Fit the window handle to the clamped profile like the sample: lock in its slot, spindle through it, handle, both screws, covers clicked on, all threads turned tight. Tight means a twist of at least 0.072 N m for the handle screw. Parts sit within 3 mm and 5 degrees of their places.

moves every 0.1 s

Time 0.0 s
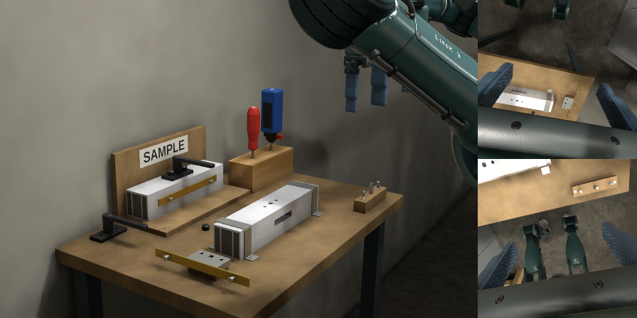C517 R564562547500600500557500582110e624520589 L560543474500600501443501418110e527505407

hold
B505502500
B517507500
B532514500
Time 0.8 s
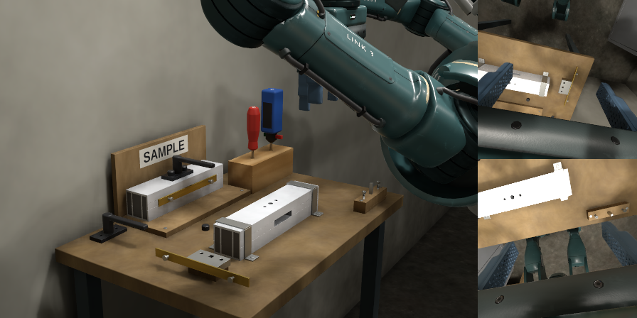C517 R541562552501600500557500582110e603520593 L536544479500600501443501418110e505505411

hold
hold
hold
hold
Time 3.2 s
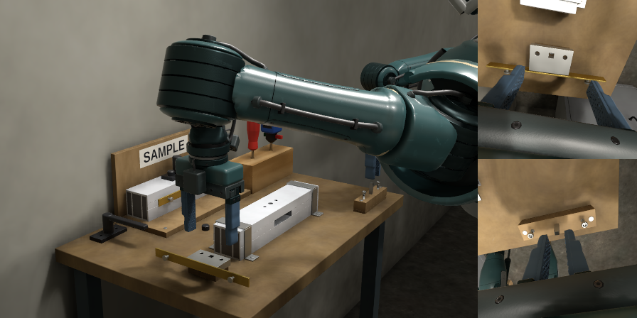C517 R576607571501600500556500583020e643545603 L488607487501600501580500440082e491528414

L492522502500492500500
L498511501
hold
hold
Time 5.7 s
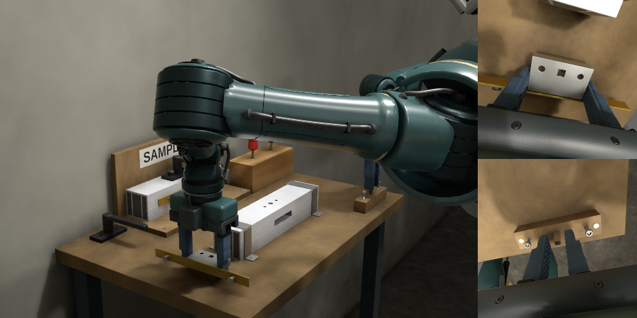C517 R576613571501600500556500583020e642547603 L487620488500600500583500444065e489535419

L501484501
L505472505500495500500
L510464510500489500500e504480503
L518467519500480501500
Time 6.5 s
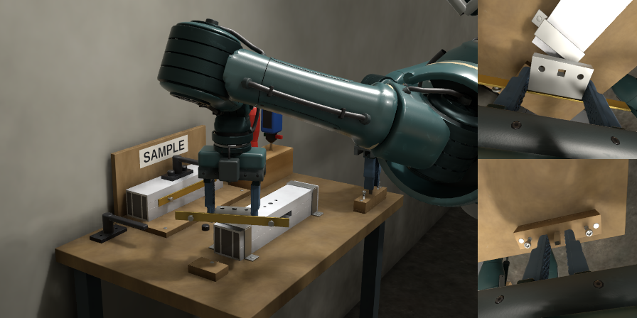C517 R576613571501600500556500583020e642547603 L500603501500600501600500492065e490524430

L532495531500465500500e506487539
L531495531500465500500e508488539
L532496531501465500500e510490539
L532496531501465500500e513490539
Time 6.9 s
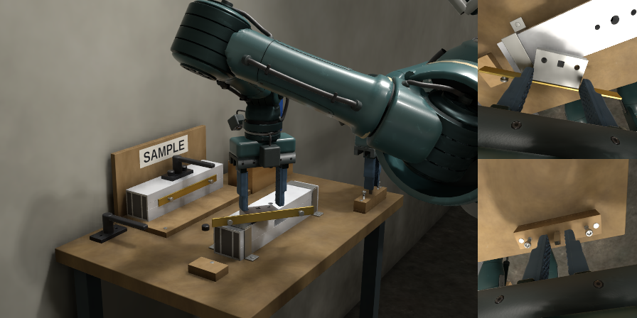C517 R576613571501600500556500583020e642547603 L512602513500600500594500535061e493519447

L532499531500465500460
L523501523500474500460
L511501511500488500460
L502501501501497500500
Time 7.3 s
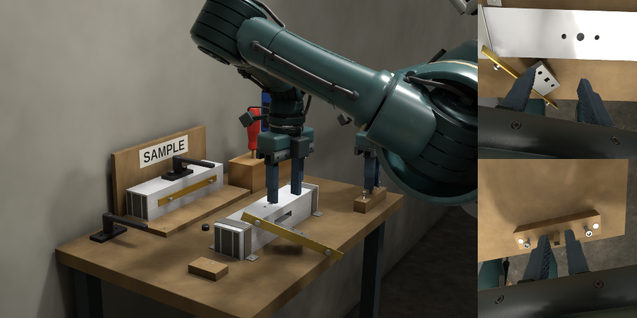C517 R576613572501600500556500583020e642547603 L524601524500600500571500570054e498517459

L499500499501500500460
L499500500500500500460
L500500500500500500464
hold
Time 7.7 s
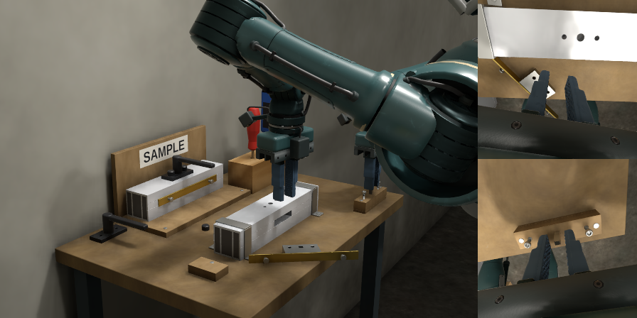C517 R576613571501600500556500583020e642547603 L524601524500600501571499570018e498517458

hold
L500500500
L500500500500500500540
L502502496500504500540
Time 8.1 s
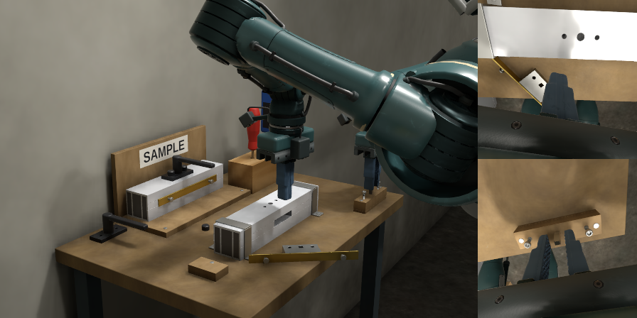C517 R576613571501600500556500583020e642547603 L524601524500600501571499570002e498517458

L504504490500511500540
L507508481500522500540
L510511472500532500540
L512514466500537500540
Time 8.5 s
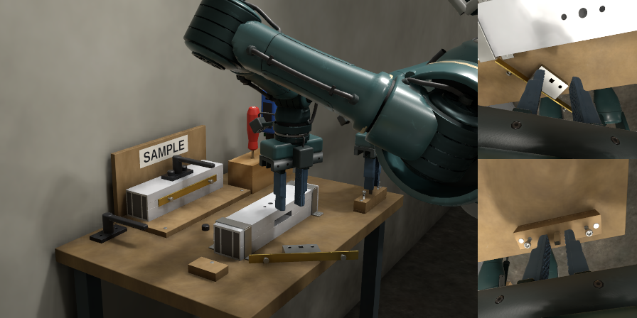C517 R576613571501600500556500583020e642547603 L526604516500600501588499547038e496519454

L512516466500537500540
L509517474499528500535
L506517485499517500500
L503512494500507500500
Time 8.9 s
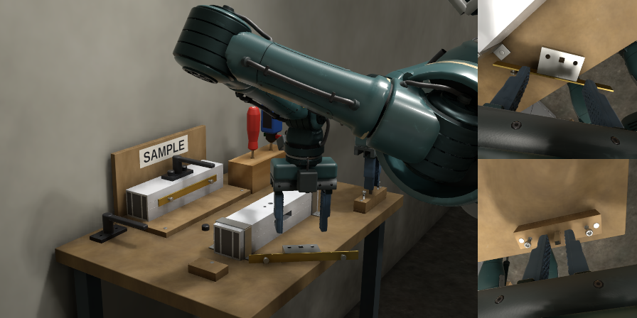C517 R576613571501600500556500583020e642547603 L530611505500600501600500508074e493522449

L501505499500502500500
hold
L500500500
hold
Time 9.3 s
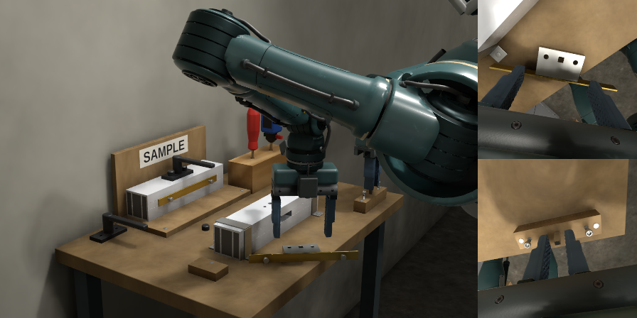C517 R576613571501600500556500583020e642547603 L530613505500600501600500506082e493523449

L500505499500499500500e501499502
L501510499500498500500
L502517500
L501522500
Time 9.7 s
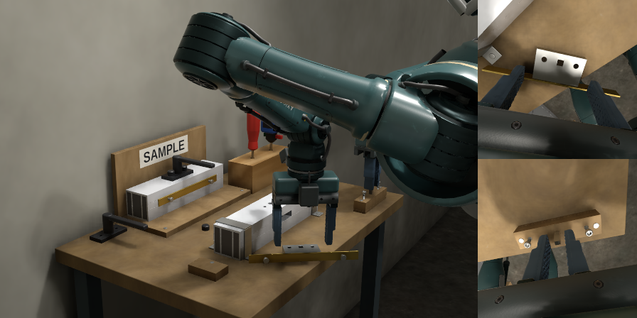C517 R576613571501600500556500583020e642547603 L531618505500600501600500508082e493524451

L500520500500499500500
L500514500
L500507500
hold
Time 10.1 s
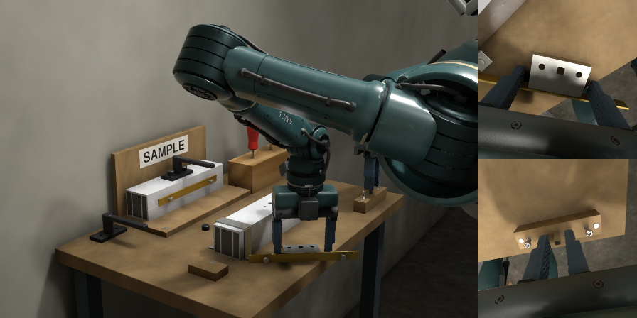C517 R576613571501600500556500583020e642547603 L531623505500600501600500509082e492528454

hold
L500499500500500500460
L500500500500500500460
L500500500500500500460
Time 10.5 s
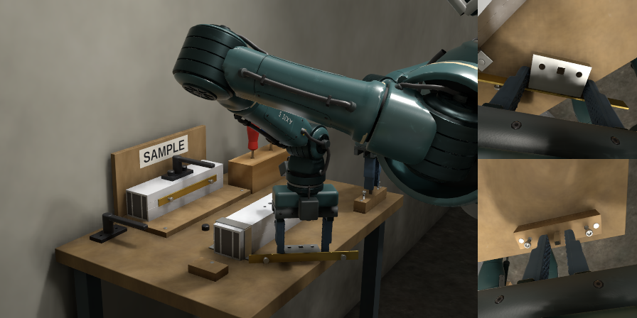C517 R576613571501600500556500583020e642547603 L531623505500600501600500509066e492528453

L500500500500500500460
L500500500500500500490
L500500500500500500490
L500499500500500500490
L500494500
L500487501
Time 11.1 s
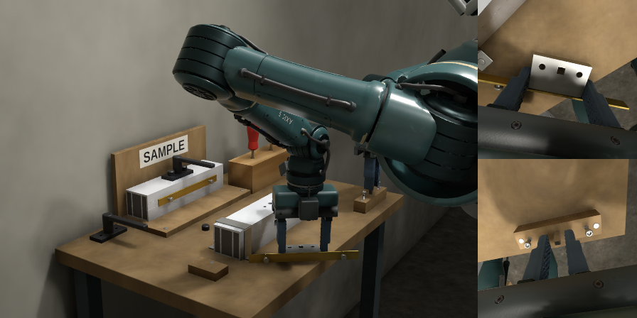C517 R576613571501600500556500583020e642547603 L531622505500600501600500509065e492528453

L502479506500494500500
L504473514500486500500
L506471523500477500500e509483512
L507474530500470500500e512484519
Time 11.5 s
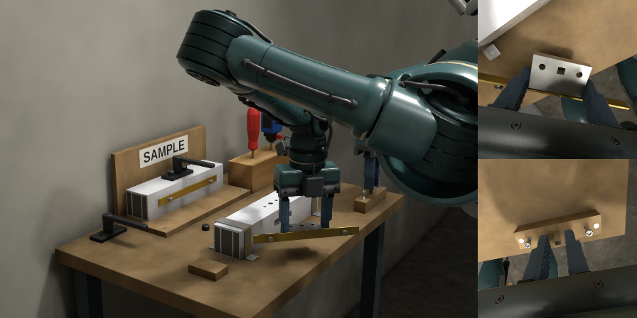C517 R576613571501600500556500583020e642547603 L532612510500600501596500527065e494522455

L502477533500465500500e512487519
L496479534500464500500e511491517
L491483531500467500500e509493514
L490489526500472500500
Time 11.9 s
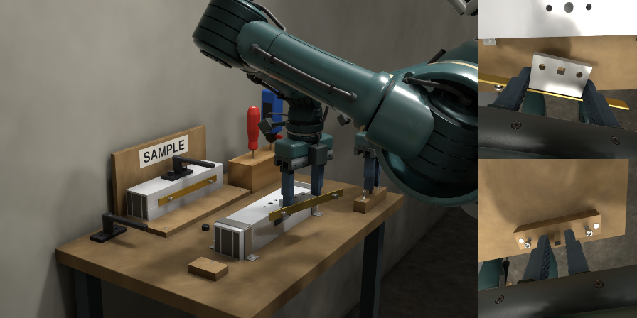C517 R576613571501600500556500583020e642547603 L531604523500600500572499569065e499518462

L491498518501480500500
L494505510501489500500
L498507503500496500500
hold
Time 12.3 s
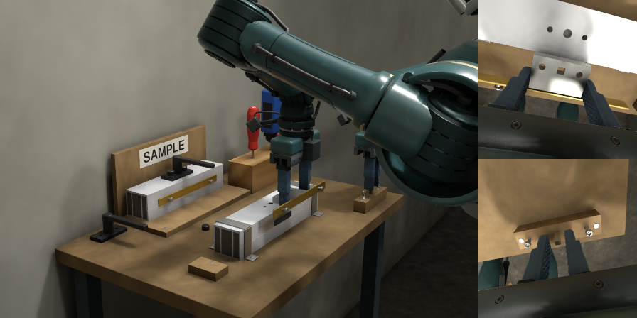C517 R576613571501600500556500583020e642547603 L529604529501600501557499582065e500519465

L500500500500500501500
hold
hold
L503504497501500501500
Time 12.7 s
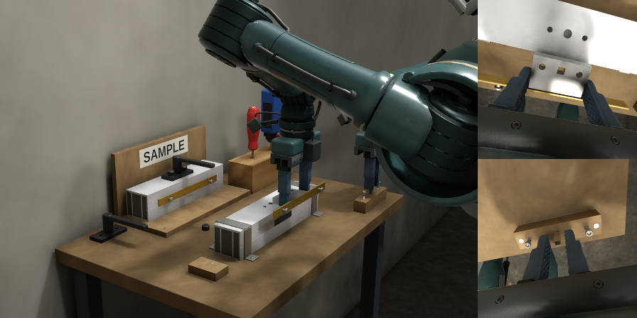C517 R576613571501600500556500583020e642547603 L529605529500600501557499582065e500519466

L507510495502499502500
L507518495502499502500
L505524497502500501500
L501524499
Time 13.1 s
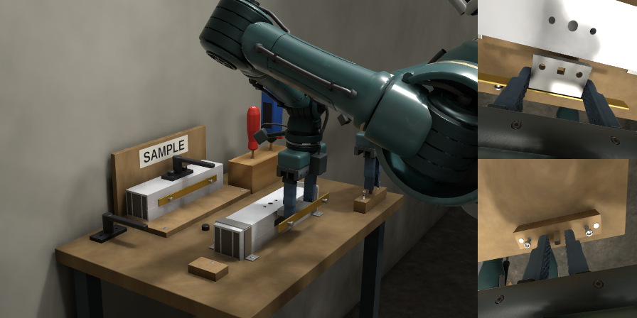C517 R576613571501600500556500583020e642547603 L531612527498600503556499583065e500521467

L498518501
L498509502
L499503501
hold
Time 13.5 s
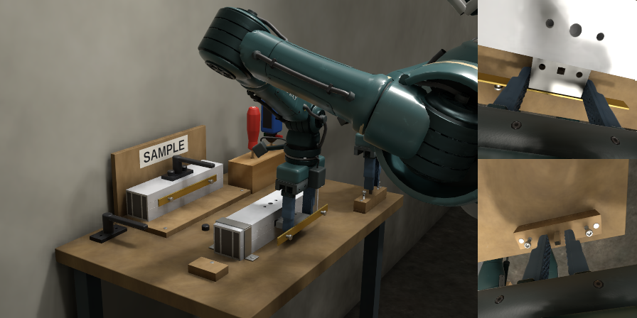C517 R576613571501600500556500583020e642547603 L531617527498600504556498583065e500524469

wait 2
L500499500500500501500
hold
L498499501
L496499503
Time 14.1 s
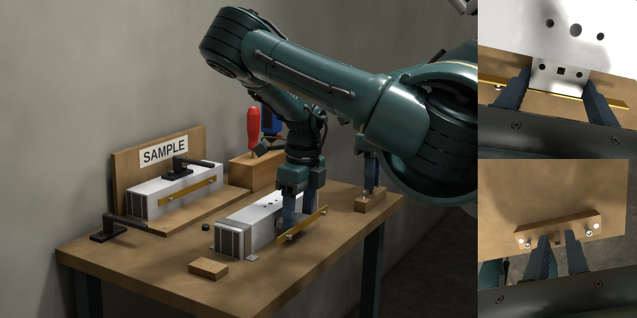C517 R576613571501600500556500583020e642547603 L530617528497600504556499583065e500523469

L495500503
L495500504
L494500503
L495500503
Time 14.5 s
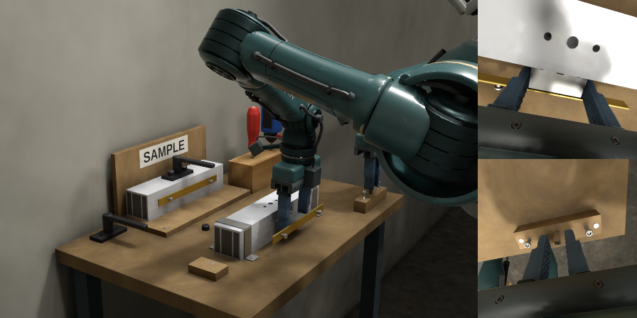C517 R576613571501600500556500583020e642547603 L528617529497600504556499583065e500524469

L495500503
L494500504
L495500503
hold
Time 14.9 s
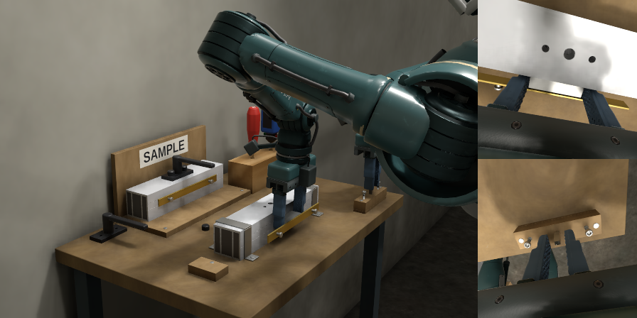C517 R576613571501600500556500583020e642547603 L526617530497600504556499583065e500525469

hold
L499500500500500500511
hold
L500500500
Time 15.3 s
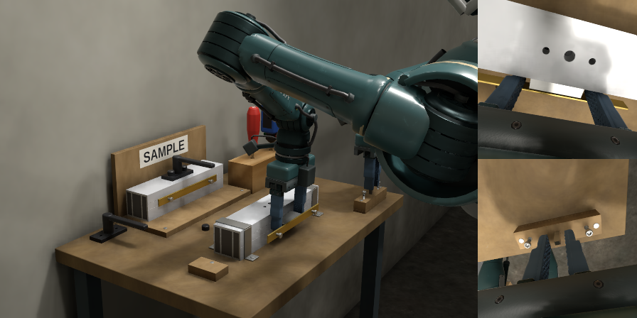C517 R576613571501600500556500583020e642547603 L526617530497600504556499583076e500525469

hold
L501499500
L500492500
L501484500
L507480496499500499500
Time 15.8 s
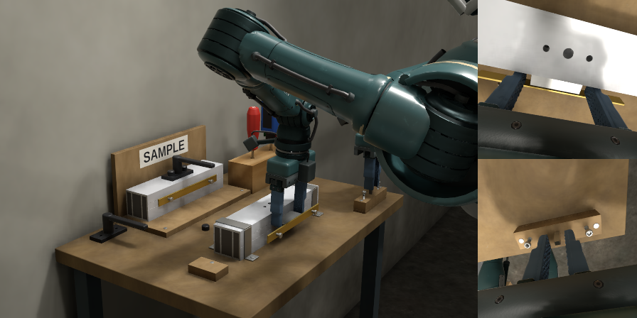C517 R576613571501600500556500583020e642547603 L526613530497600504556499583076e500523468

L514483491
L518497488498500498500
L518512487498501498500e502501504
L507520494e501508507
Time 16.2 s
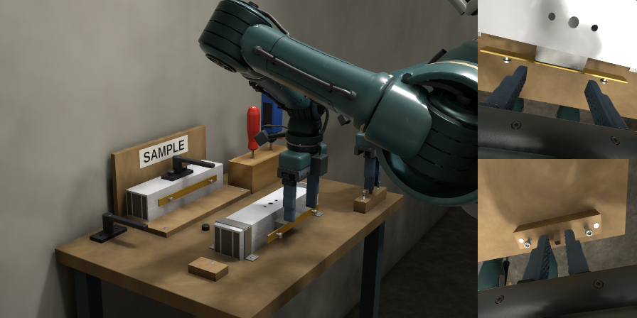C517 R576613571501600500556500583020e642547603 L533612526499600501557499582076e500521467

L494519504500500499500e499511506
L486513510
L484505511
L486502510
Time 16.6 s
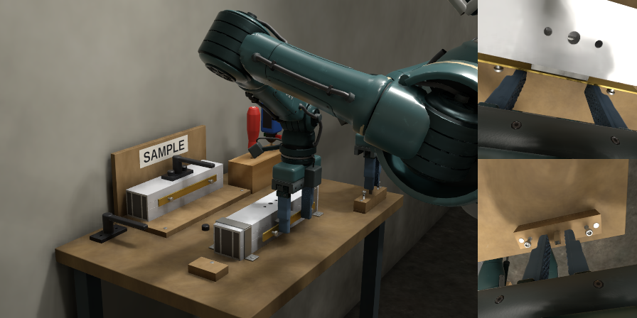C517 R576613571501600500556500583020e642547603 L529617529500600501557499582076e500525469

L490500507
L495500503
L498500501
hold
hold
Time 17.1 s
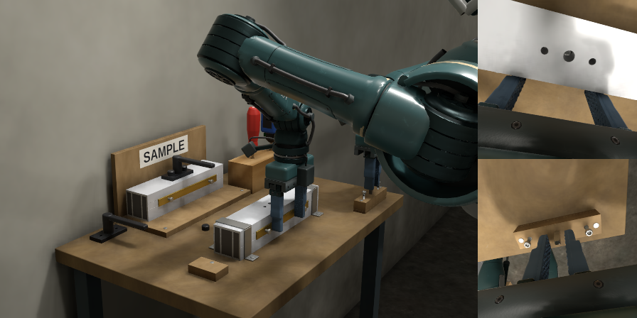C517 R576613571501600500556500583020e642547603 L527617530500600501557499582076e499526469

R500500500500500500480
hold
hold
hold
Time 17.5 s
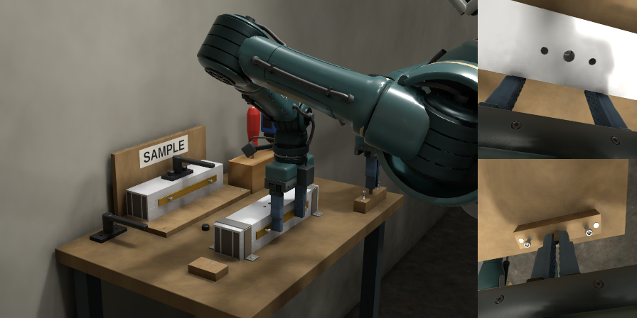C517 R576613571501600500556500583006e642547603 L527617530500600501557499582076e499526469

hold
hold
R499496500 L499497500
R499489500 L501490499
R499475499 L499477499
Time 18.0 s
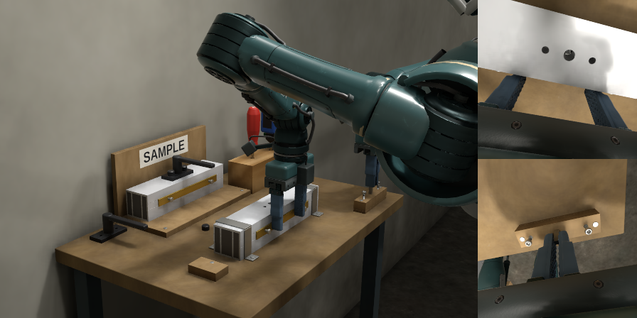C517 R576611571501600500556500583006e642547603 L527616530500600501557499582076e499525469

R497458499 L494463499500500501500
R489449494 L481458499501500502460
R476451486 L462463499503500504460
R462464476e447477501 L445476498504499505461
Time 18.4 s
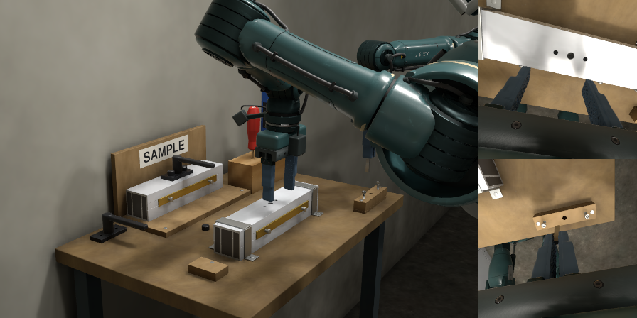C517 R571593569500600500556500583006e637541604 L519600530497600504557499582064e499518461

R449483469e433479497 L436491498504499507500
R442499465 L432500497504500507500
R440506463 L431504498505500507500
R440507462 L431504497505499508500
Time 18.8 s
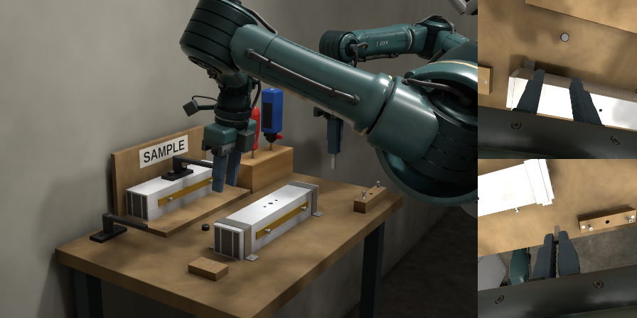C517 R549589555501600500556499583006e607535600 L491598529487599510556499583034e494520452

R440507463 L432504498505499508500
R442510465e440501468 L432504498505500508500e494512493
R445514467 L431505498505500508500e495513496
R456517474 L434507498505499507500
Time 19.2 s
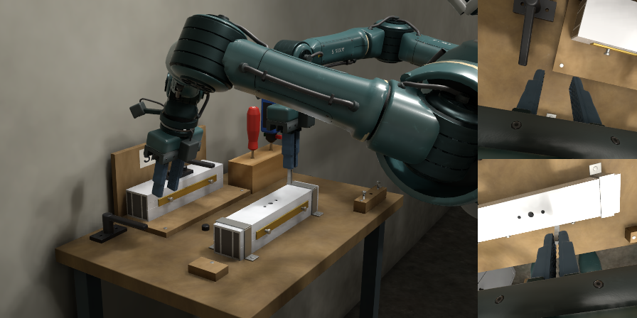C517 R525593540502600500556499583006e582535587 L462600528477596517556499583034e492525448

R473518485 L439511498505499507500
R488515494 L452513499504500506500
R497509499 L471515500502500504500
L487512502
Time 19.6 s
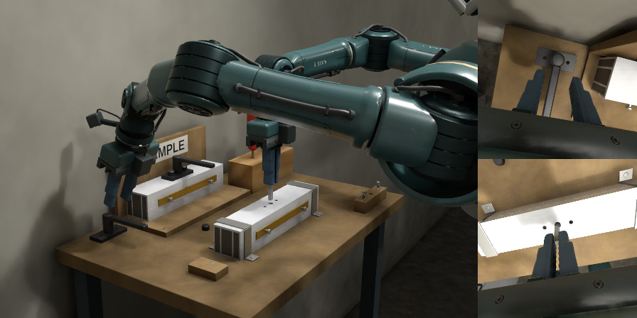C517 R517598535501600500556500583006e576538582 L442605527469593521555499584034e490534450

L496507501501500501500
hold
R500500500 L501500500
hold
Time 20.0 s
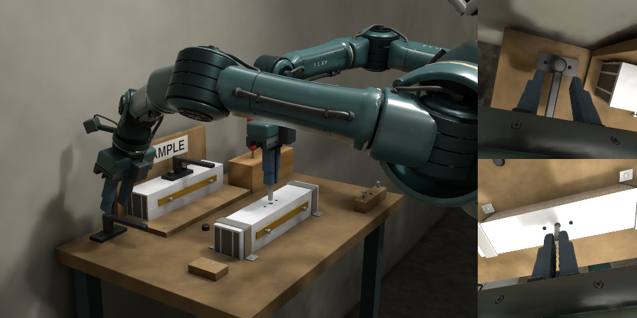C517 R518598536501600500556500583006e576538582 L441606527469592522555499584034e490535450

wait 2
R500501500
R500502500
R500504500
R500505500
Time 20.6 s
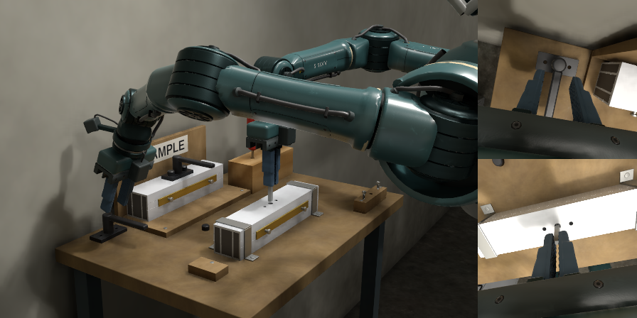C517 R517599536501600500556500583006e576539582 L441606527469592522555499584034e490535450

R500506500
R500506500
R500506500
R500506500
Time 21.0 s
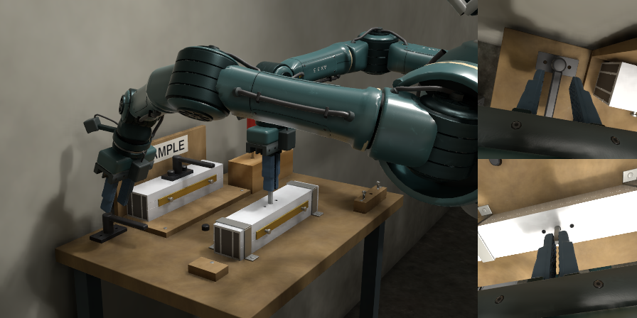C517 R517602536501600500556500583006e575540582 L441606527469592522555499584034e490535450

R500506500
R500506500
R500506500
R500506500
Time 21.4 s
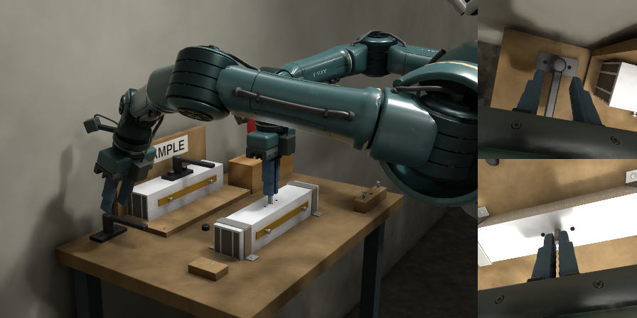C517 R517604536501600500556500583006e575541582 L441606527469592522555499584034e490535450

R500506500
R500506500
R500505500
R500505500
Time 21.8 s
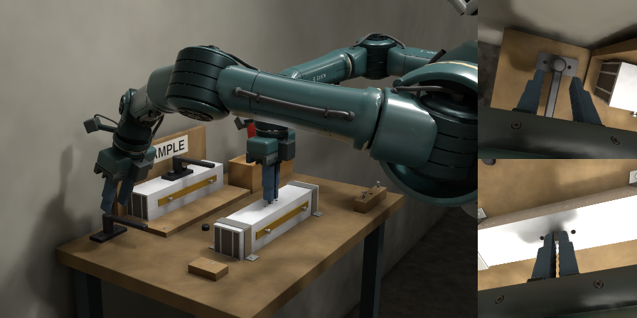C517 R517607536501600500556500583006e575543582 L441606527469592522555499584034e490535450

R500506500
hold
R500502500
hold
hold
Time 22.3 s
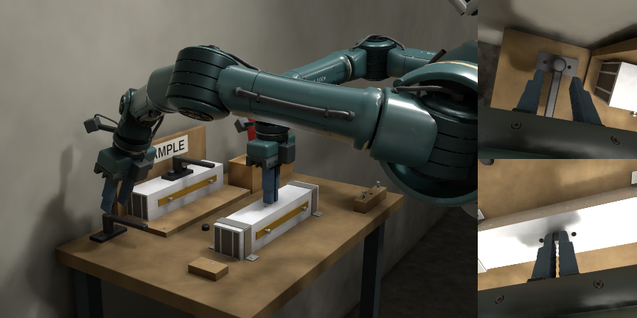C517 R517608536501600500556500583006e575543582 L441606527469592522555499584034e490535450

R500501500500500500512
hold
R500501500
hold
R500498500 L500501500
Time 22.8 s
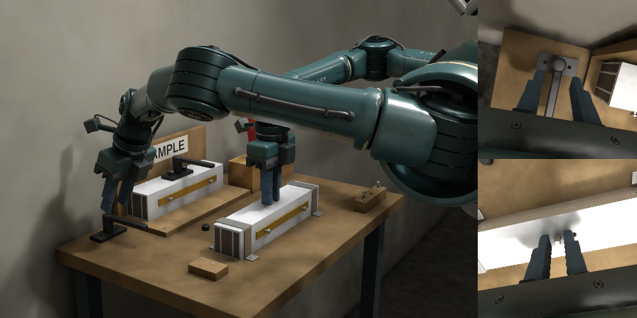C517 R517608536501600500556500583018e575544582 L441606527469592522555499584034e490535450

R500490500 L500507501
R502480501500503500500 L499513502
R509471505501509500500 L499519501
R518470510500516500506 L500520501
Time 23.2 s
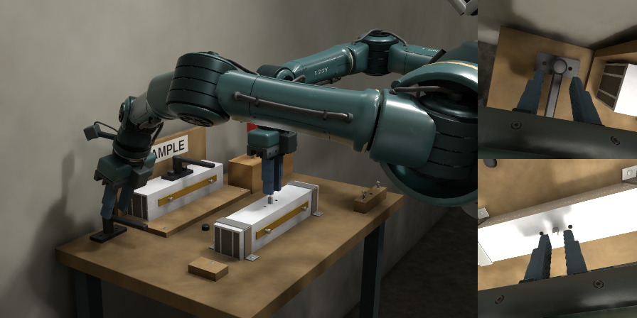C517 R518603536501600500559500581018e577540583 L441610528469592522555499584034e490537451

R530480516500525500500 L500517500500499500500
R539493520500533500500e534491524 L500510501
R543503522500537500500e538494524 L500505500
R543508522499537500500
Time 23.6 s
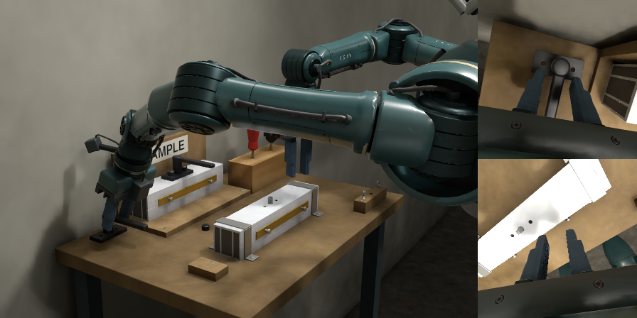C517 R533597544500600500588500547024e590536592 L441616528469593521554499584034e490540452

R543510522499537499500
R542510521500537499500
R542510522500537499500
R542510522500537499500
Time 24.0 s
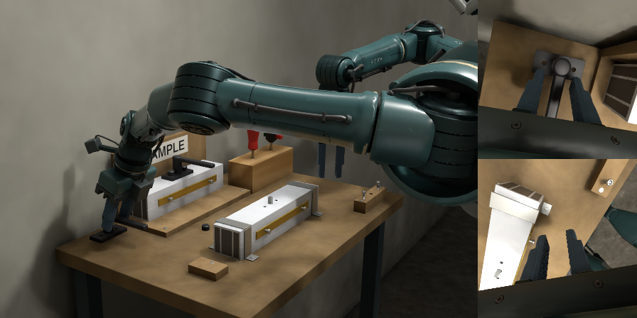C517 R551601553500600500600500496024e608537601 L441616528469592521554499584034e489540452

R543512522500537499500
R540515520500534499500e548506507
R531521516500527499500
R520524510500519500500
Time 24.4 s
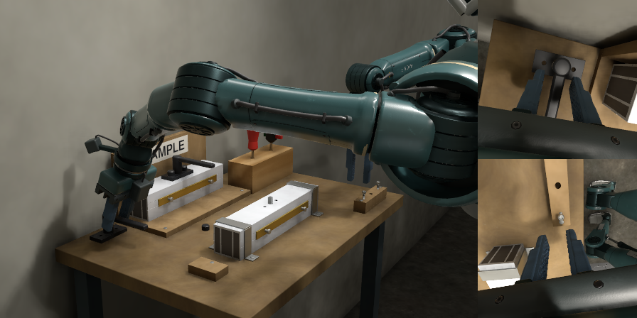C517 R567607561501600500587499450024e627541604 L441616528469592521554499584034e489540452

R510522505
R503516502500503500500
R500509500
hold
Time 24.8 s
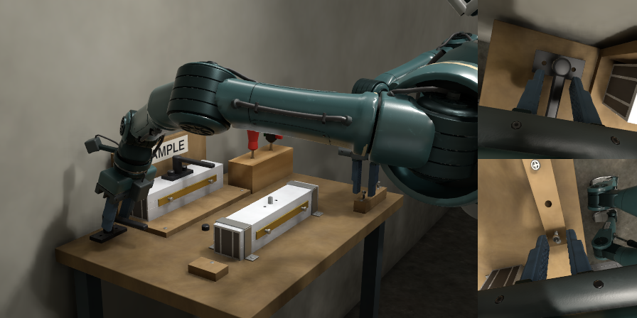C517 R570614563501600500582499443024e630544604 L441616528469592521554499584034e489540452

hold
L500500500500500500466
hold
hold
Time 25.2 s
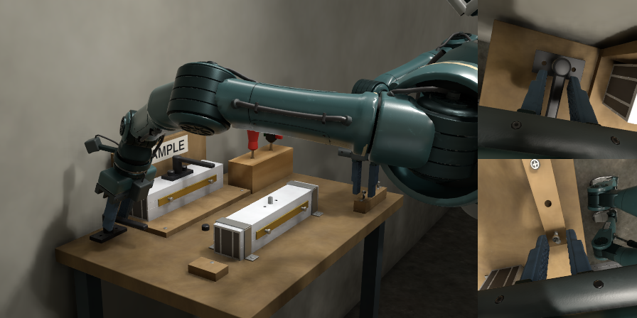C517 R570614562501600500582499443024e630544604 L441616528469592521554499584023e489540452

hold
hold
hold
hold
L501494500
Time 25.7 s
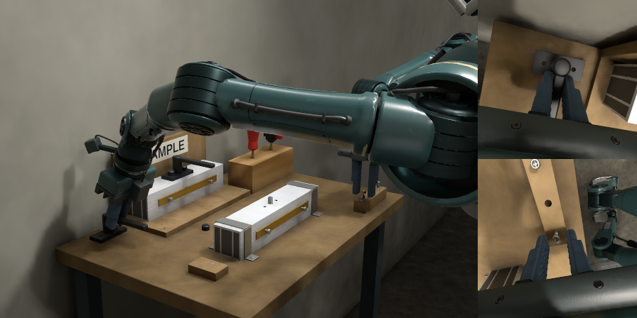C517 R569614562501600500582499443024e630544604 L441616528469593521554499584013e489540452

L503486500
L516478495
L535474488
L552475482500501500500
